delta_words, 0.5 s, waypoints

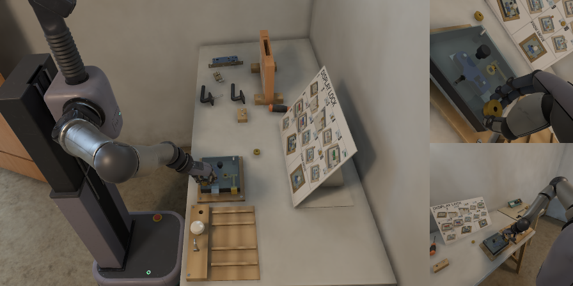R -115 915 738, 0 100 0, 99 0 11, 17, tips 13 24 104, 21 54 105, 5 54 105, -8 34 50. Base. Camera 1778, -6 70 71, 100 9 0

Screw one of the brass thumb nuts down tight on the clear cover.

R down 1 away 1 cw 70 close 15t502520493i498492498m500491496r500502497 B500500500
